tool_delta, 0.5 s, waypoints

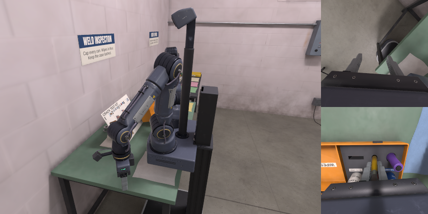R 112 703 1433, 0 100 0, -17 0 -98, 15. L -137 565 548, 0 100 0, -29 0 96, 66. Base. Camera 804, 1 40 92, 100 -2 0

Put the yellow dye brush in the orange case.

R500501505500500500498 L500500500500500500501 B500500500
